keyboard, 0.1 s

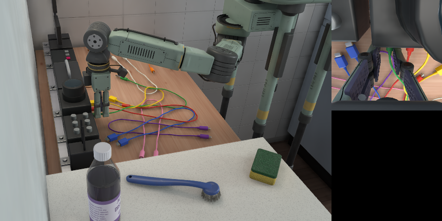R -163 648 942, 0 100 0, -34 0 94, 21. Base. Camera 714, 4 56 83, 100 -7 0

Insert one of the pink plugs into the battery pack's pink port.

> d17 r3 s10 q2 z26
